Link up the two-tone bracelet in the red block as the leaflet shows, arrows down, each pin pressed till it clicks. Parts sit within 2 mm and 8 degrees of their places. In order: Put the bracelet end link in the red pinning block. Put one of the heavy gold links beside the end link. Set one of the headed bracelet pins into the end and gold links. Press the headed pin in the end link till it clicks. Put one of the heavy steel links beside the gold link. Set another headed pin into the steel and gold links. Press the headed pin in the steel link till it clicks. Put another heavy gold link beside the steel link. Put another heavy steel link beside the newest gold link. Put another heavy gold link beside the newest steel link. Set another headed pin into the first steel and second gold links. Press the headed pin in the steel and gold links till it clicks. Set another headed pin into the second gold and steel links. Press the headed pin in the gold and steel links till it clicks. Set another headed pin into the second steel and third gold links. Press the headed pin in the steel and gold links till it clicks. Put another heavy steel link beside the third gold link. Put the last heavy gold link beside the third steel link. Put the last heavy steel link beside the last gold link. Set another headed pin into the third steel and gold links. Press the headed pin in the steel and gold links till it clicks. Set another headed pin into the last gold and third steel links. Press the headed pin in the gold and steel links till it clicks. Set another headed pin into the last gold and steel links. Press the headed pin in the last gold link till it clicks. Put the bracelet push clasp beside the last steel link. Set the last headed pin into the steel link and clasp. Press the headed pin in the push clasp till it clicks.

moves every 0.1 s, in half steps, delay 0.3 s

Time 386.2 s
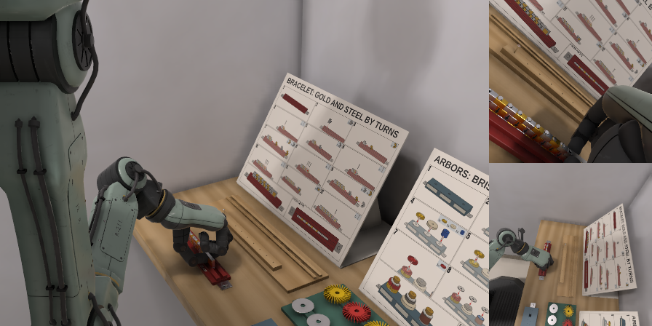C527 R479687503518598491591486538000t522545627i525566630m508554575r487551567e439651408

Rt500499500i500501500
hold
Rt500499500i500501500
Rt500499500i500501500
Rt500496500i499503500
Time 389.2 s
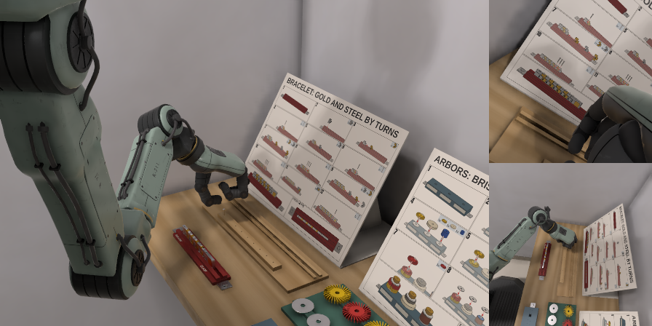C527 R486680546506600503591493540002t522541629i524572631m508552590r487548580e444647446

hold
R500500500
hold
Rt500502500i500498500
Rt500505500i500495500
hold
Rt500504500i501495500
Rt500504500i501495500
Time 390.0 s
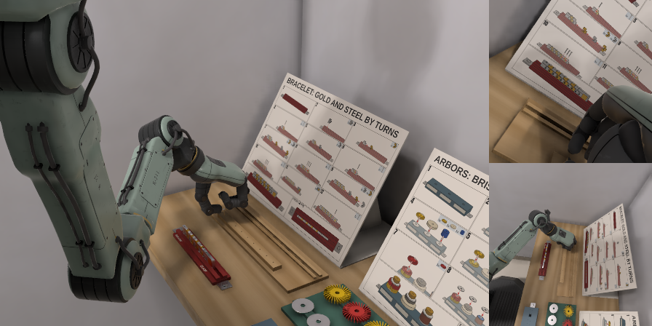C527 R485684546506600503591493540002t522541629i524572631m508552590r487548580e443648445

Ri501495500
R500496500t500504500i500497500
R500480500t500501499i500498499
R500462494t501502497i501497497m500500497r500500497
R495460466i501497497m500500496r500500496
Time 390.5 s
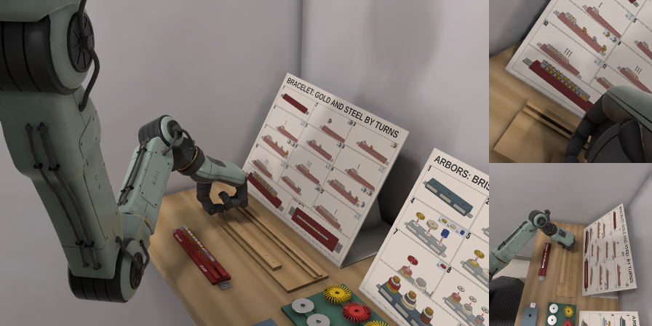C527 R485684546506600503591493540000t522547629i525565631m508552590r487548580e443648445

R488470435t501505498i501496498
R485480415500502500500m500500496r500501497
R486488411
R486492411
R486492411
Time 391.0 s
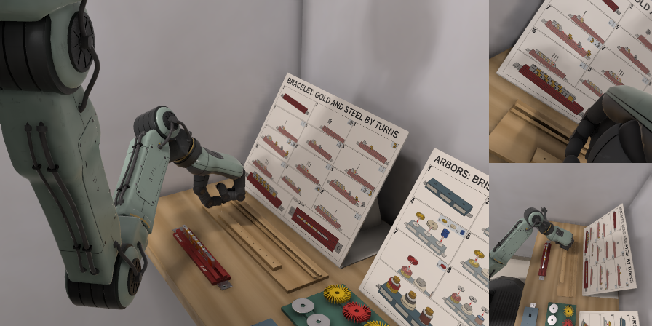C527 R484676539506600503591493540000t523547628i526563630m508552586r487548576e443649440

R487492414
R486494421498502501500m500501499r500500499
R489498439
R493504458
R497504480
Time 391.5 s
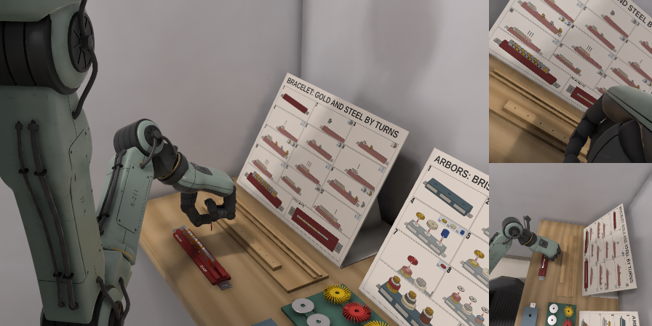C527 R480673515506600504592493539000t522548629i526564631m508552583r487549574e439652418

R498502494
hold
hold
R500510500
R500520500502500501500
R502520499
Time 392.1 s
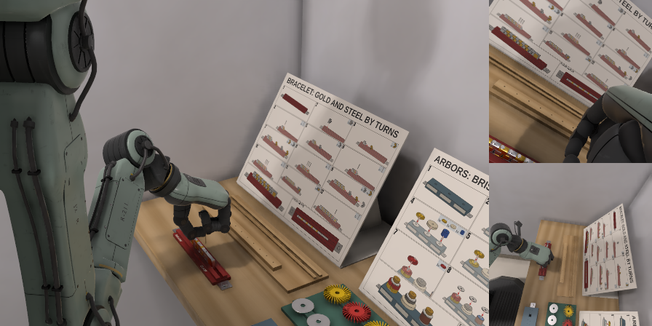C527 R478673505506600503592493539000t522548629i526564631m508553582r487549574e438651408

R501516498
R500510500
R500508500
R500506500
R500504500
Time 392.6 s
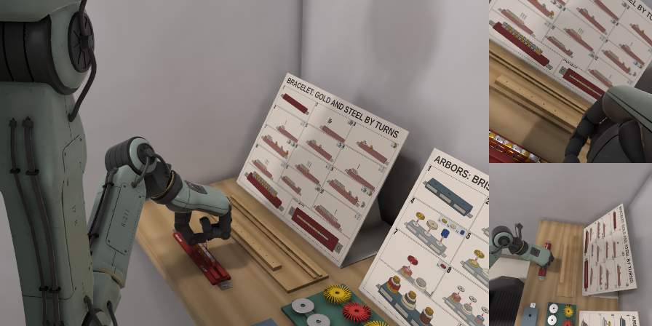C527 R478677505505600504592493539000t522548629i526564631m508553582r487549574e438651406

R500502500
hold
hold
R500502500
R500506500
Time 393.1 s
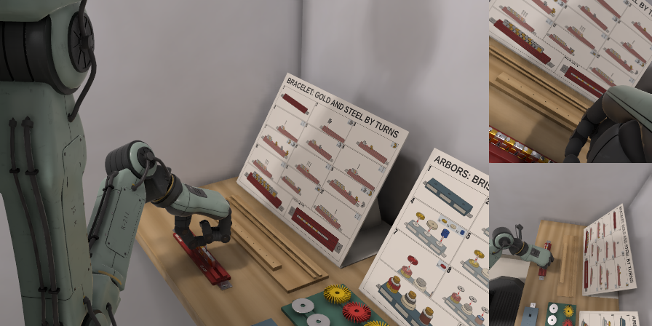C527 R478679505506600504592493539000t522548629i526564631m508553582r487549574e438651406

R500508500
R500508500
R500508500
R499510498
hold
hold
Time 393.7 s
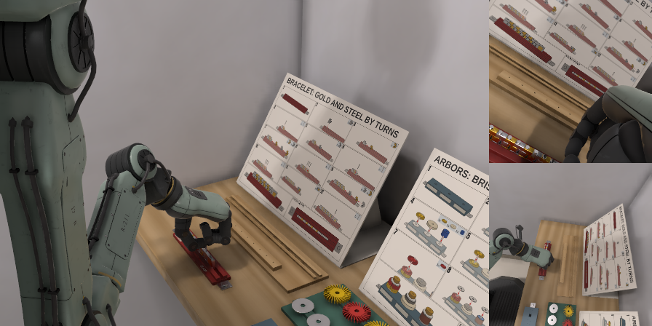C527 R478680505506600504592493539000t522548629i526564631m508553582r487549574e437651405

R502504499
hold
R500502500t500503499
Rt500501500i500499500
Rt500499500i500501500
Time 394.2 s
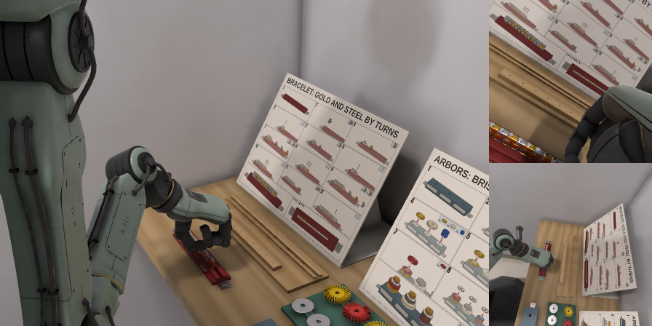C527 R478681505505600504592493539000t522548629i526564631m508553582r487549574e437651405

hold
R500500500t500498500i500502500
hold
Rt500496500i499505500m500500502r500500502
Rt500494500i499507500m500499505r500499504
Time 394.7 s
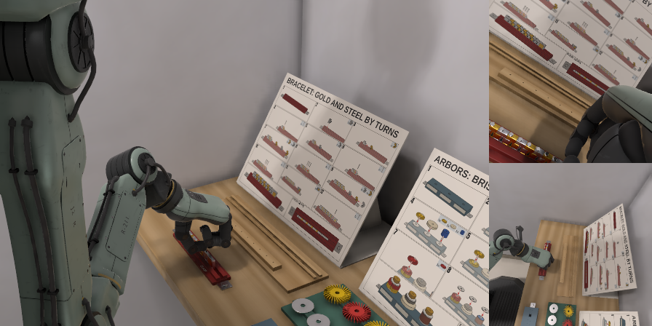C527 R478681505505600504592493539000t522546629i526565631m508553582r487549574e437651405

Rt500495500m500499506r500499505
Ri499503500
Rr500500502
Rm500500501r500500501
hold
R500492500
R502486501498500499500
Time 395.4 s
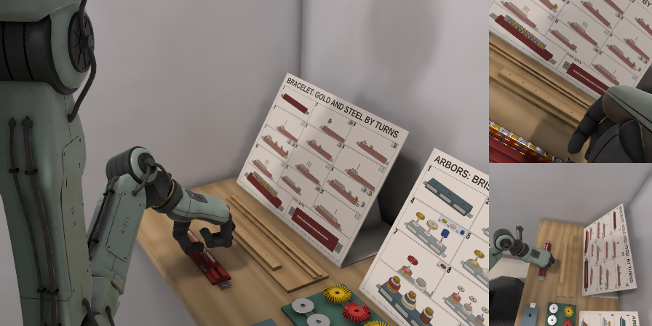C527 R478681505506600504592493539002t522541629i524572631m508552588r487548579e437651405

R510490507
R518496514
R516502512
R508506506
R502510501
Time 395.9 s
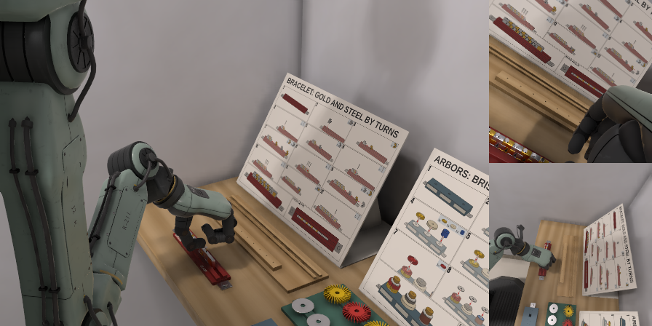C527 R480679506506600503592493539003t522540629i524572631m508552589r487548579e438651407

R502512499
R500514500
R500516500
R500518500
R499518498
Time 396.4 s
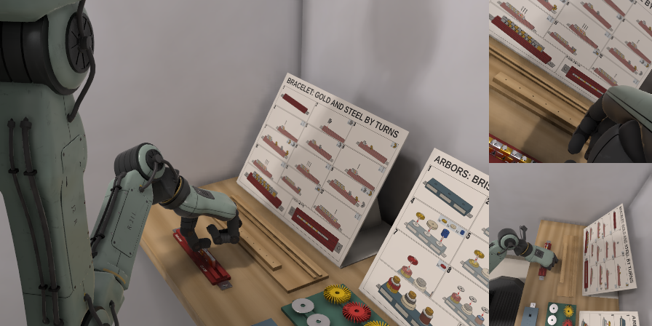C527 R482681507506600503592493539002t522542628i524572631m508552589r487548579e438651408

R499520498t500497503
R502520499498500499500t500496504
Rt500495504
Rt500495504
Rt500495505
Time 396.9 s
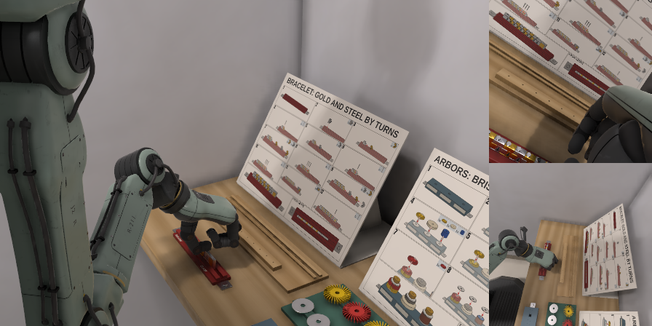C527 R481684507506600503592493539000t522543627i524572631m508552589r487548579e437651408

hold
R499506498t500493505i500502500
R497488497500498500500t500489504i499505499
R494464493501496502500t500485503i499508499
R483440484501488504500t500486500i499510500
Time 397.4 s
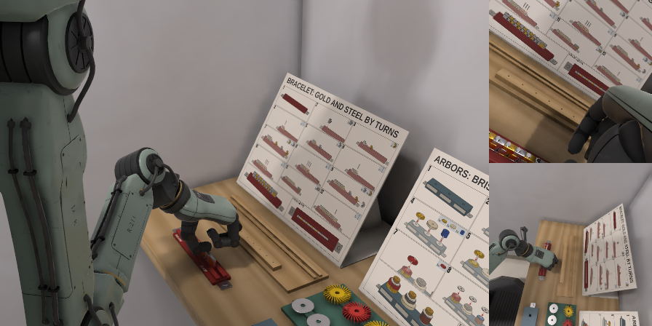C527 R482683507506600503592493539002t522541628i524572631m508552589r487548579e438651408

R472428473502478508500t500492497i499511500
R466430468503476510500t499494499i498511502
R469438471503476510500t497493506i498510507
R475452478500480508500t496494508i498506507
R483466484500486506500i498505507
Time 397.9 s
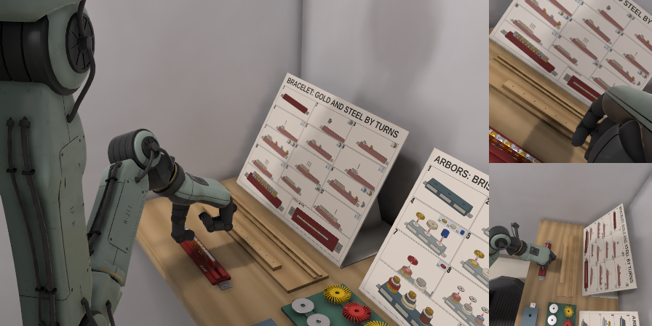C527 R477670503502600505587496549026t522524630i523585631m508552589r487548579e437651406

R490482493t498499503
hold
Rt500499501
Rt502499501
Rt502499500
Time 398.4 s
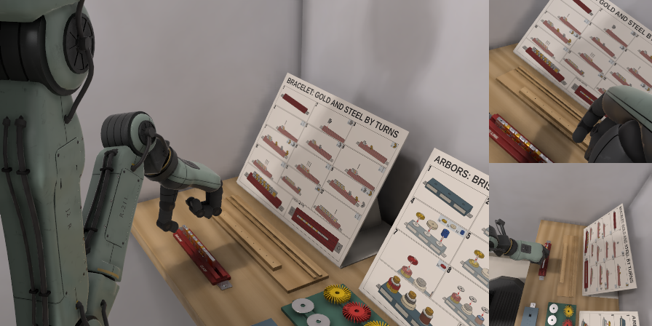C527 R471660499496600506580500560037t518517638i520596640m508552589r487548579e436651403

hold
hold
hold
hold
hold
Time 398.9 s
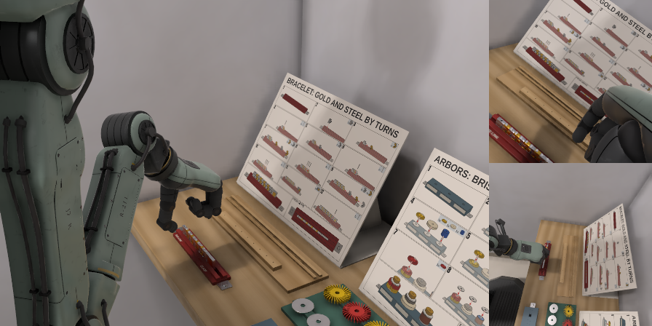C527 R471660499496600506580500560038t520517639i520596640m508552589r487548579e436651404

hold
hold
hold
hold
hold
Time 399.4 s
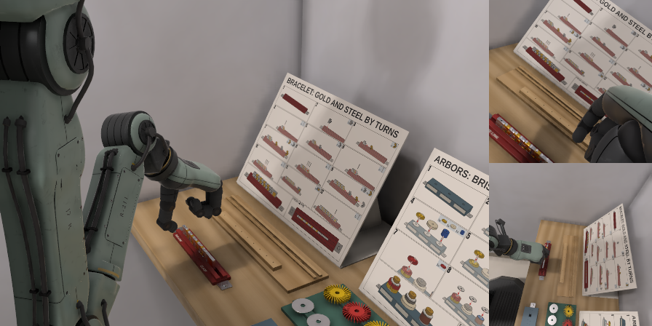C527 R471660499496600506580500560038t520517638i520596640m508552589r487548579e436651404

done
